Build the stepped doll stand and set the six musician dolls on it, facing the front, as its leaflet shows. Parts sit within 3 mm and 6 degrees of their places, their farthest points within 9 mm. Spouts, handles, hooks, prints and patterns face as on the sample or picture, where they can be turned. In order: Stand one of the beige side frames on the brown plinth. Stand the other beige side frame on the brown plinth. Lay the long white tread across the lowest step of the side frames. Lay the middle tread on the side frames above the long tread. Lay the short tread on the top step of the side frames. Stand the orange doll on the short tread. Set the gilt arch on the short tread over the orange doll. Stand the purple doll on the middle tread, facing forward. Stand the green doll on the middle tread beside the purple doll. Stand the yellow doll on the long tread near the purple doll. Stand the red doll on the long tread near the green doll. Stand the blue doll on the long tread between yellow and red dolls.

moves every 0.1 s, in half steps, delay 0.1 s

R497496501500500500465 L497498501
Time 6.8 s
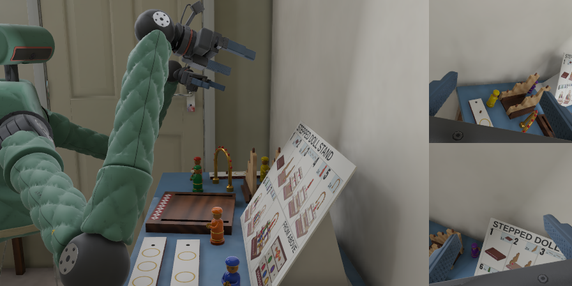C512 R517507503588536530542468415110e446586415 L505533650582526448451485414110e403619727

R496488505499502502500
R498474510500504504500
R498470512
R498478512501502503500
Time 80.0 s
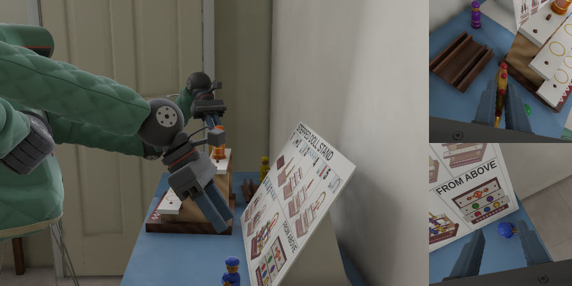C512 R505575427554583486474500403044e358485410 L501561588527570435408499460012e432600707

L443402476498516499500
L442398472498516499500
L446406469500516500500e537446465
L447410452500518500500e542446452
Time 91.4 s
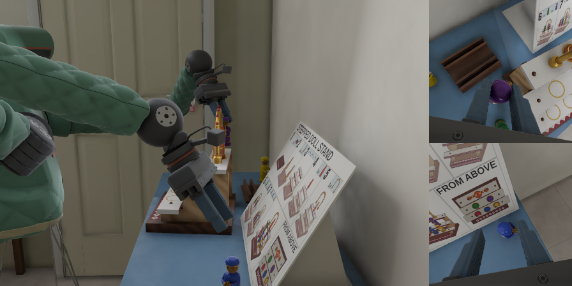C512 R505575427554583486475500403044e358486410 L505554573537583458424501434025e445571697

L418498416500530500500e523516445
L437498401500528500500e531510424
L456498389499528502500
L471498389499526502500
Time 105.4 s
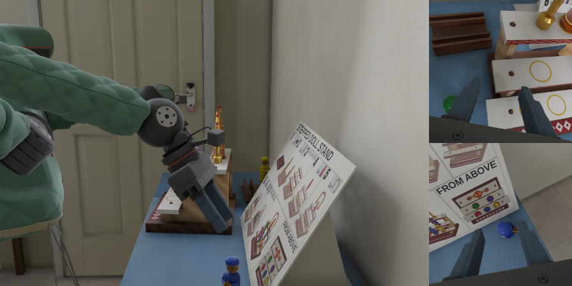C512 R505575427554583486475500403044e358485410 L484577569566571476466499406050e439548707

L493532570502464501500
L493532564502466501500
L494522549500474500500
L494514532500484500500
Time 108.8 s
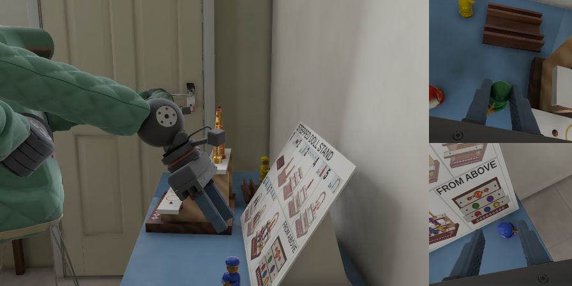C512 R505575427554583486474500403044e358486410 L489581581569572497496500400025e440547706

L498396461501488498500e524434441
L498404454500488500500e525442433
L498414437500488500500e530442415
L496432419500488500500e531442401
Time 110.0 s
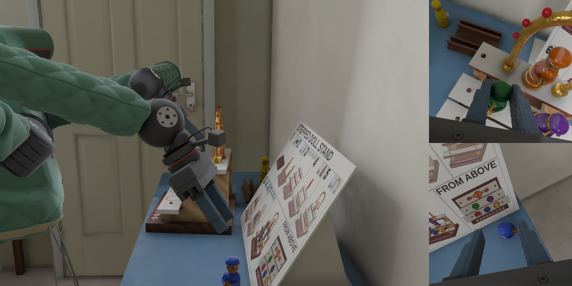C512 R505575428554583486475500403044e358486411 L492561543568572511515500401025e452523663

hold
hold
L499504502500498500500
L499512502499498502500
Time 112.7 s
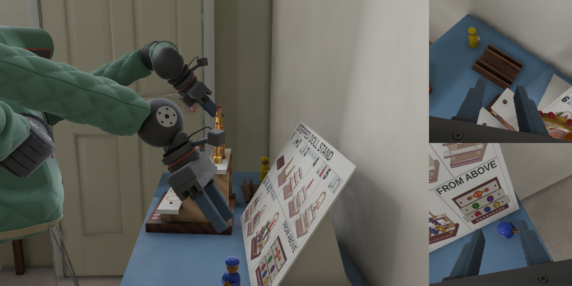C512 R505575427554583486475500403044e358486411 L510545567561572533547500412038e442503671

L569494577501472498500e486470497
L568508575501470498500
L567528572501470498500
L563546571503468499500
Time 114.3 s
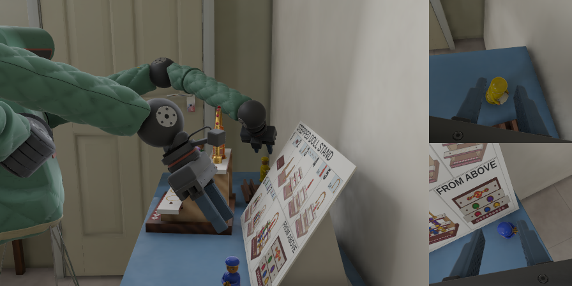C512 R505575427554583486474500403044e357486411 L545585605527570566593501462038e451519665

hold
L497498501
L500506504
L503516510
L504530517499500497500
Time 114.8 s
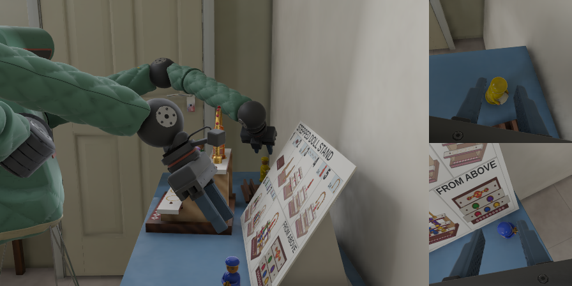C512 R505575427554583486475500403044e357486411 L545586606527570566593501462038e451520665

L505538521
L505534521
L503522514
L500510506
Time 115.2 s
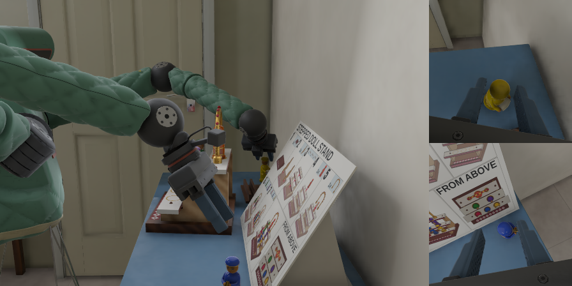C512 R505575427554583486475500403044e357486411 L547594610527570566593500462038e451524667

hold
hold
L497496501500500500481
hold
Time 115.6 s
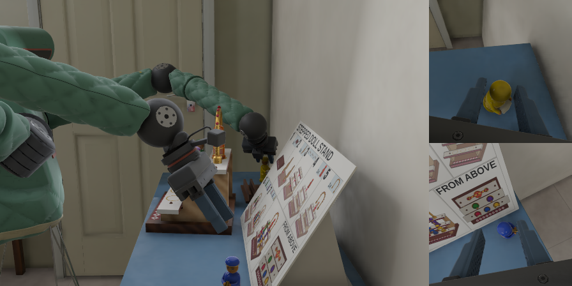C512 R505575427554583486474500403044e357486411 L547595610527570566593500462038e452524667

hold
hold
hold
L497496501500500500493
L497496501500500500504
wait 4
L497482501
L493464502500502500500
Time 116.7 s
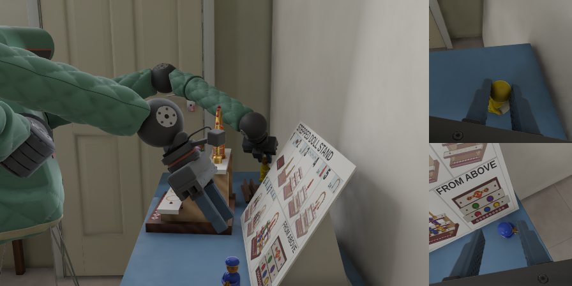C512 R505575427554583486475500403044e357486411 L547595610527570566593500462024e451524667

L482440502500510500500
L468428501501520498500
L455424500501530498500
L447430499500536500500
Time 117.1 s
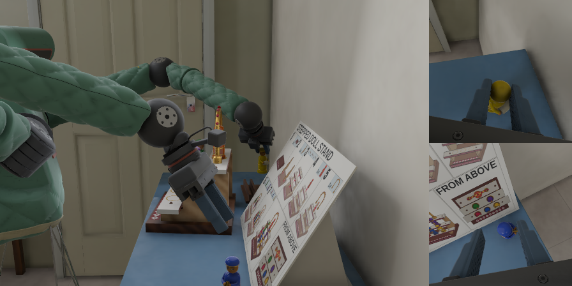C512 R505575427554583486475500403044e357486411 L542583610535569563588499453024e446514675

L445432498499538502500
L445434498499536502500e461454552
L444434496500538500500e458454550
L442434495500538500500
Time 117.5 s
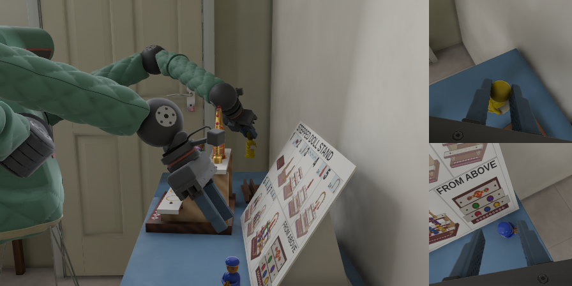C512 R505575427554583486475500403044e358486411 L531569609550570551572500430024e436502688

L441438491500538500500
L444444485500538500500
L441452476500538500500
L442462467499538502500
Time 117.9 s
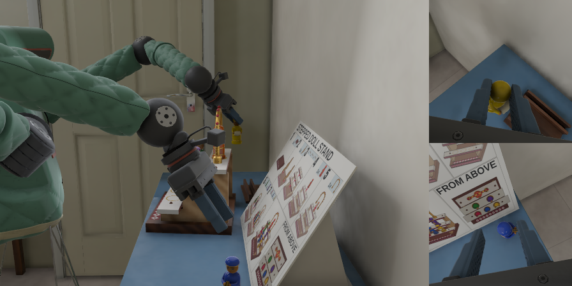C512 R505575427554583486475500403044e358486410 L519557606563569535549500413024e427497699

L442470457500538500500e480492525
L442480450500538500500e487494517
L439486441500538500500e494500511
L439492436500538500500e500506504
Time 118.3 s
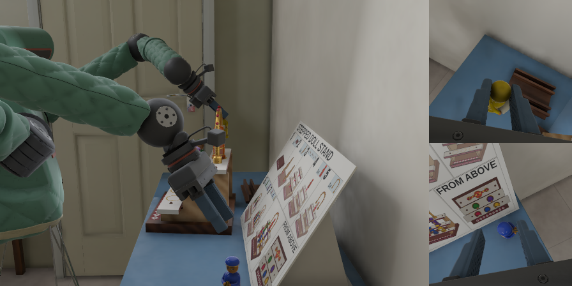C512 R505575427554583486475500403044e358486410 L507551596570569517523500403024e422495704

L439496430500538500500e506508500
L439498430497538501500e508508497
L437498429497540501500
L436498431500540500500
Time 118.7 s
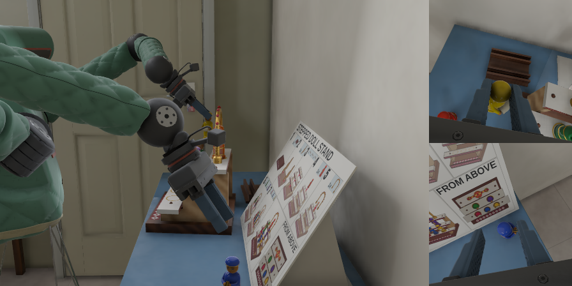C512 R505575427554583486475500403044e358486410 L494551581572569496495499400024e422495704

L437496429500538500500
L435498428500538500500e516510485
L440500428500538500500e519510484
L443502429500538500500e522516481
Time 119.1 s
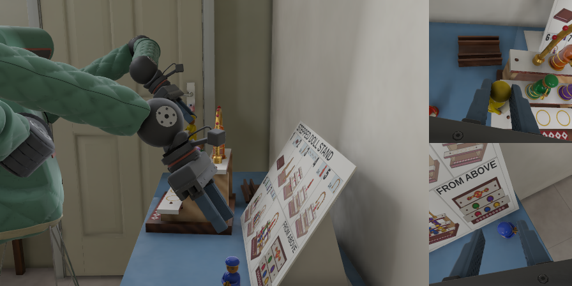C512 R505575427554583486475500403044e358486410 L481551566568569476467500406024e425497702

L452506429498538499500e528522476
L459512427498540499500e532528472
L467516423500540500500
L476520422500538500500
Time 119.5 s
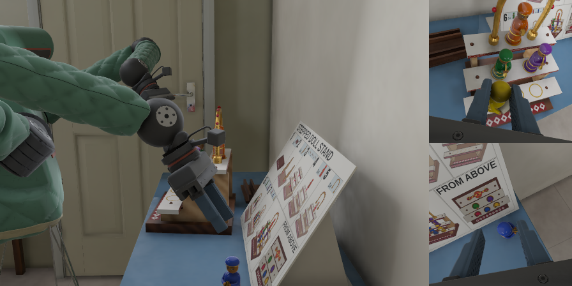C512 R505575427554583486474500403044e358486410 L472553550559569458442500419024e431501697

L484524419500538500500
L492526420498538499500e544544452
L495530417498538499500e543544448
L499534418500538500500e545548444
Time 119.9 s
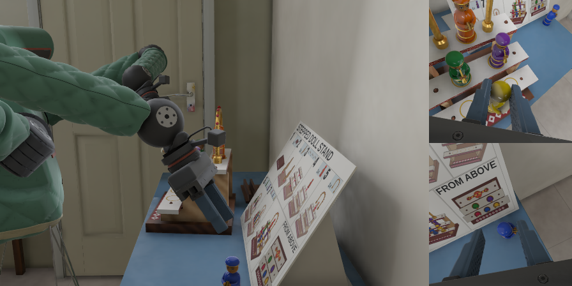C512 R505575427554583486474500403044e358486411 L470559532545569444421500438024e440509687

L503542429500534500500e543554448
L509548441498528499500e538558455
L512546464498516499500e527548468
L510536485500508500500e518536481
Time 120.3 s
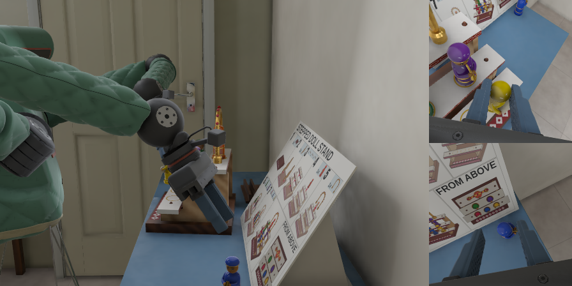C512 R505575427554583486474500403044e358486411 L472570518530569435409500458024e447520678

L505514498500502500500e509516488
hold
hold
hold
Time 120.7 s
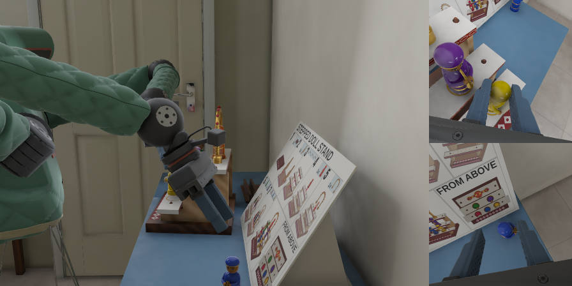C512 R505575427554583486475500403044e358486411 L473573517529569434409500459024e447521678

L497506501
L497514501501500503500
L496516500
L496512500
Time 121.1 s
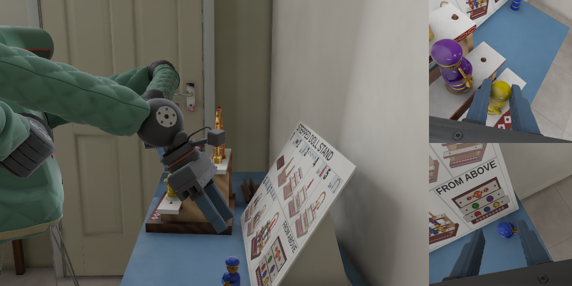C512 R505575427554583486474500403044e358486411 L473575517528570435409499459024e448522678

hold
hold
hold
L497500501502500501513
hold
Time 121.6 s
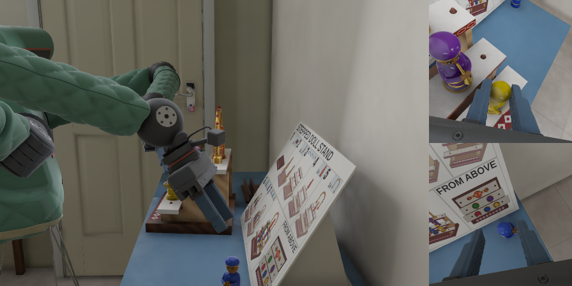C512 R505575427554583486475500403044e358486411 L473577517529570434409499459024e448523677

hold
hold
L497496501
hold
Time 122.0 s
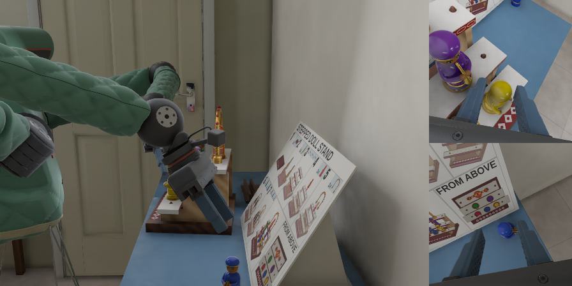C512 R505575427554583486475500403044e358486411 L473577517528570435409499459037e448523677

hold
hold
L495484507
L492468516
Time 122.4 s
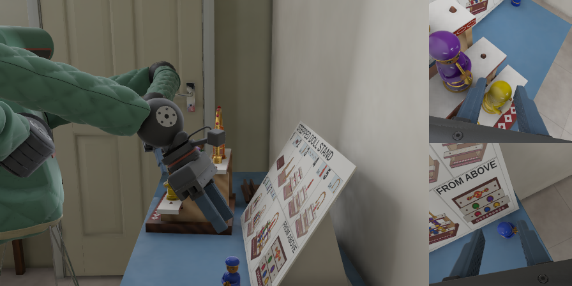C512 R505575427554583486475500403044e358486411 L473576517528571435409499459037e448522678

L489448534500496500500
L490440554500490500512e474466541
L498458574500478500500e468464552
L506482586500468500500e467474554
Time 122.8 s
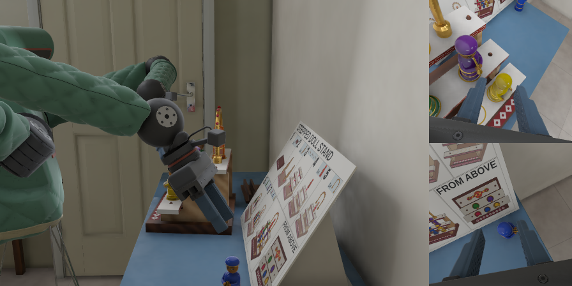C512 R505575427554583486475500403044e358486411 L472566528534571438412499452044e442515687

L512496592500464500500e468484556
L515498596502462501500e468484552
L513498595502460501500e469484548
L512498594502460501500e469488548
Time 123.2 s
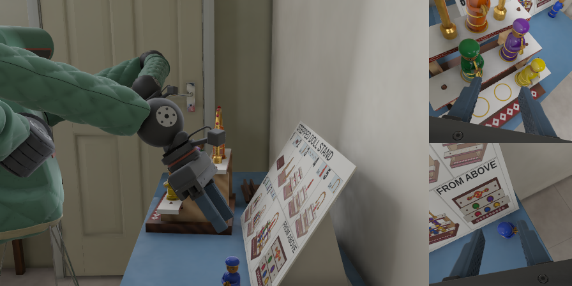C512 R505575427554583486475500403044e358486410 L475566547549571449429499430049e434511699

L512498594502462501500e469488544
L513498595502462501500e467486543
L513500595502462501500e468488539
L510506592502462501500e474496535
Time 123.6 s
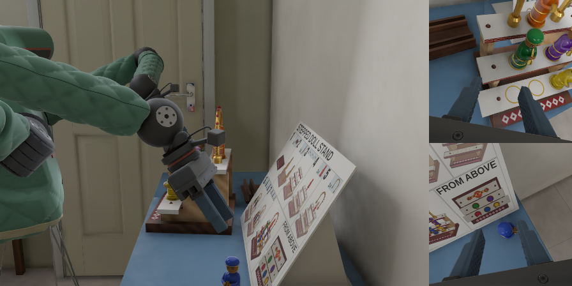C512 R505575427554583486475500403044e358486410 L478566567561572465451499413049e426508710

L511510590502462501500e477498532
L510516587502462501500e480502531
L509524585502462501500e484506524
L507532584502462501500e488510521
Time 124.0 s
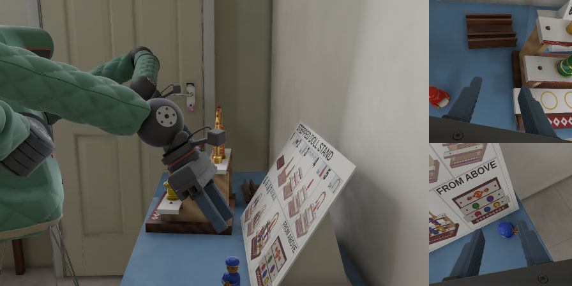C512 R505575427554583486475500403044e358486410 L480570586567572484477499403049e420509717

L506540581502462501500e494514517
L506546581502462501500e497518514
L506546575500464500500e500522513
L503542565500468500500e503522510
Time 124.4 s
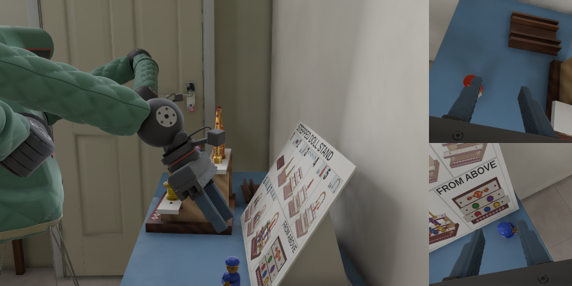C512 R505575427554583486475500403044e358487410 L482581604569572504507499400049e418512721

L502532550502476501500e504518506
L501520532501484503500e506514502
L498508516500490500500e505508498
L498500506
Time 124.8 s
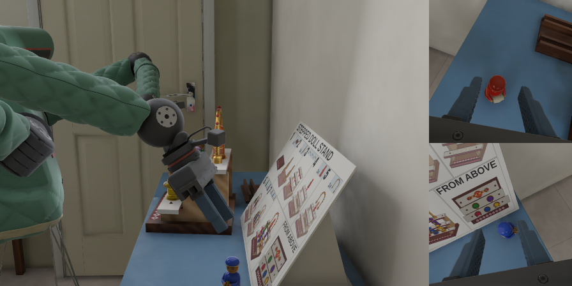C512 R505575427554583486475500403044e358486410 L482585610568573512517500402049e418514723

L497496501500500500500
hold
hold
L504508501
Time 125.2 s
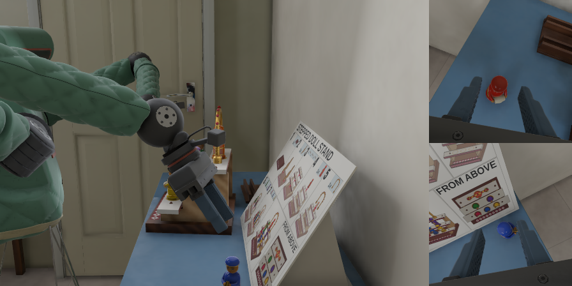C512 R505575427554583486474500403044e358487410 L482585610567573512517500401049e418514723

L508518501
L516532504
L520538503500502500500
L516534504e515524495
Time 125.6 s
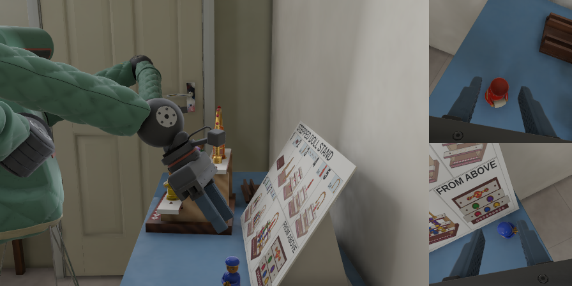C512 R505575427554583486475500403044e358487410 L486592611567573511517500401049e420519723

L509524504e511514493
L504510501
hold
hold
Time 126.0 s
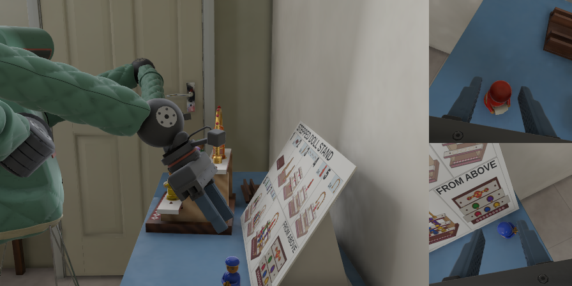C512 R505575427554583486475500403044e358487410 L488595611567573511516500401049e421521723

L497498501500500500469
hold
hold
hold
hold
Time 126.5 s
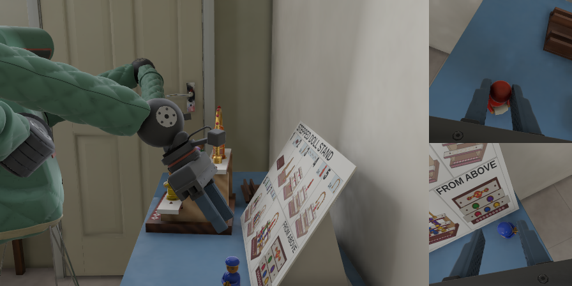C512 R505575427554583486475500403044e358487410 L488595611567573511516500401025e421521723

hold
hold
L497498501500500500493
L497498501500500500504
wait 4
L497484501
L496466499500502500500
L495444485498508499500
L490428469498514499500e493462491
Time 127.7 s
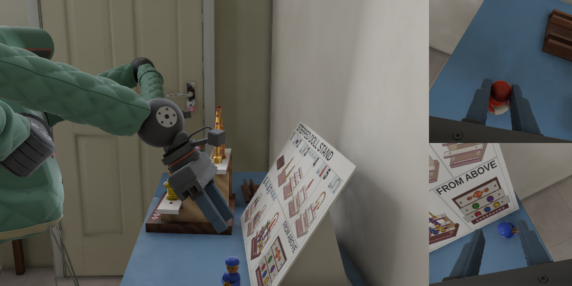C512 R505575427554583486475500403044e358487410 L487591610567573510515500401025e420518723

L487422450501522498500e496456481
L483420432501530498500e500458477
L481428420500536500500e505468474
L481436414500538500500e513474471
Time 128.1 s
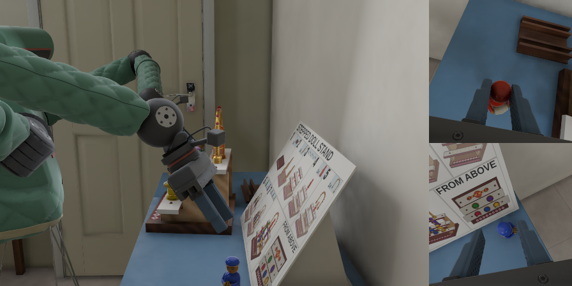C512 R505575427554583486474500403044e358487410 L485575598568573498497500400025e419509719

L479452409500536500500e524486464
L475466403498536499500e532494454
L473482396498536499500e539500446
L473492396500534500500e543504442
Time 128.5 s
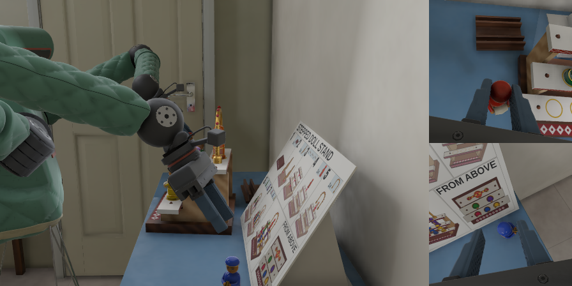C512 R505575427554583486474500403044e358486410 L481566578565573480471500404025e424505710

L472498393500534500500e547510437
L472498398498534499500e545514438
L480512411498530499500e543522443
L492524431498522499500e540528451
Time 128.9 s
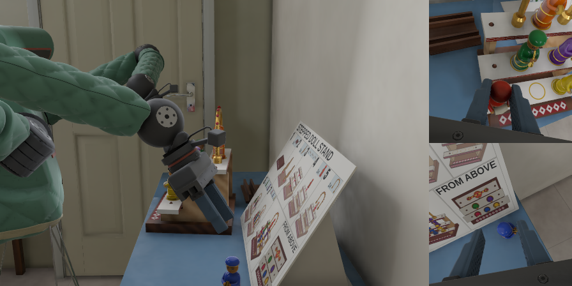C512 R505575427554583486474500403044e358486410 L476567556558573465448500414025e433507698

L501530458500514500500
L506526485
L505516498
hold
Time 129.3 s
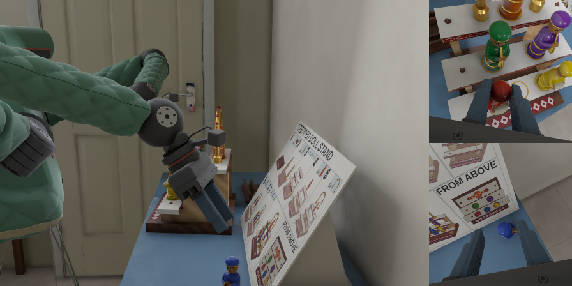C512 R505575427554583486475500403044e358486411 L477574548555573460441500419025e437512694

hold
hold
L497504501
L497512501499500497500
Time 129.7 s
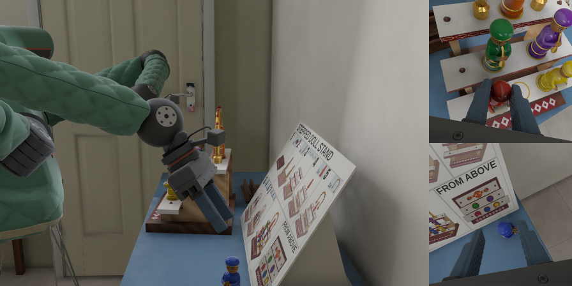C512 R505575427554583486474500403044e358486410 L477574548555573460441500419025e438512693

L497514501
L497510503
L497504503
L497500501
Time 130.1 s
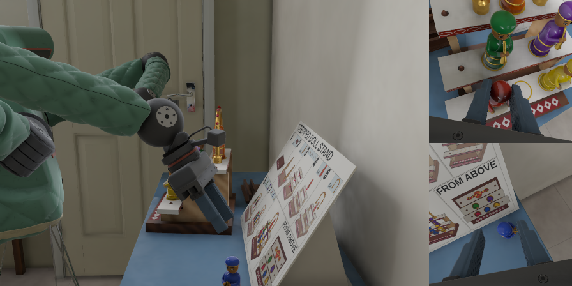C512 R505575427554583486475500403044e358486410 L477577548556572460441500419025e438514694

hold
hold
L497496501500500500519
hold
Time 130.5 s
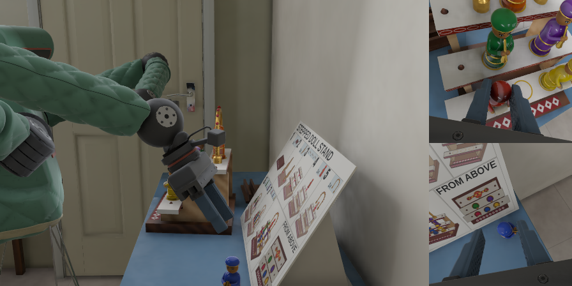C512 R505575427554583486475500403044e358486410 L477577548556573460441500419033e438514694

hold
L497498501
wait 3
R497506501501500498506 L492484505
R497516501 L485468511e488478504
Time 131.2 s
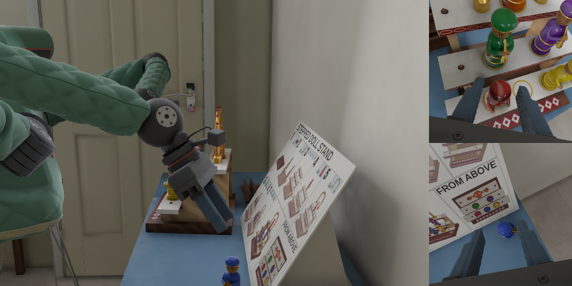C512 R505575427554583486474500403044e358486410 L477577548556573460441500419044e438514694

R497530501 L477450526
R497538501 L473442543
R497534503 L481458572
R497524503 L494486596e449506585
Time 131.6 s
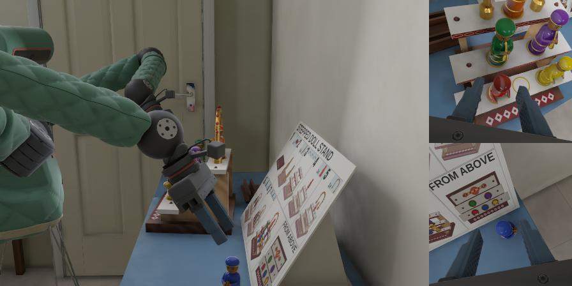C512 R505582427555583486475501403050e361488409 L473567555556572460441501419044e430508704

L498502608e442516591
R497500501 L500504609e438522590
L500506607e436528589
L498506606e431530585
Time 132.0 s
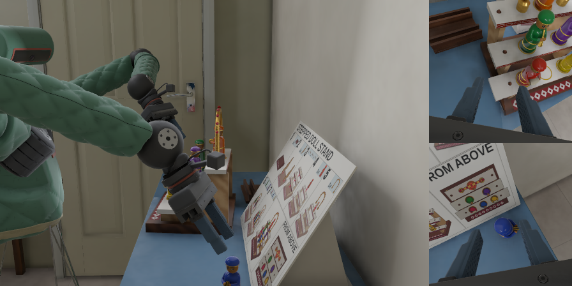C512 R505585428554583486475501403050e361489409 L473567577556572460441500419044e416512724

L500504601e432530577
L500504592e434524567
L500502568e453518546
L498500544
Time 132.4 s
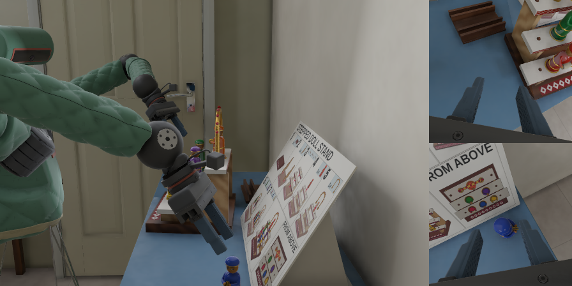C512 R505585428554583486475501403050e361489409 L473569597556572460441500419044e401517739

L499500521
hold
hold
hold
